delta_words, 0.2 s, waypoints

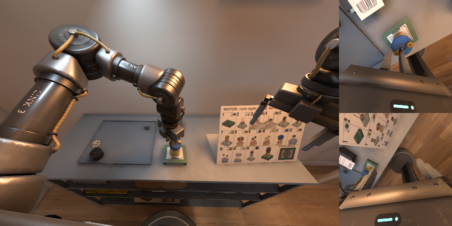R 299 248 195, 0 100 0, 70 0 -71, 110. L 3 443 294, 0 100 0, 66 0 -75, 20. Base. Camera 588, 0 67 74, 100 0 0

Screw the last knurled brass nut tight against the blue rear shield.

R down 1 L left 1 away 1 cw 18 close 20 B500500500
